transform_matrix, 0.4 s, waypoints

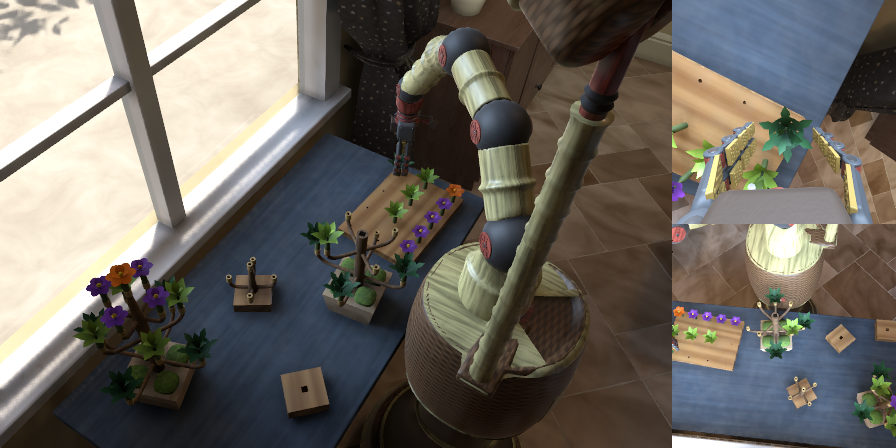R 519 -472 88, -1 1 -100, 47 -88 -1, 90. Base. Camera -83 839 1390, 36 -56 -75, -82 -56 3
matrix: 0.884 0.468 -0.007 0.519 0.468 -0.884 0.007 -0.472 -0.003 -0.010 -1.000 0.088; gripper: 0.090
base: 0.000 0.000 0.000

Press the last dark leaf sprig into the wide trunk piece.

matrix: 0.883 0.468 -0.006 0.519 0.468 -0.883 0.006 -0.472 -0.003 -0.008 -1.000 0.088; gripper: 0.052
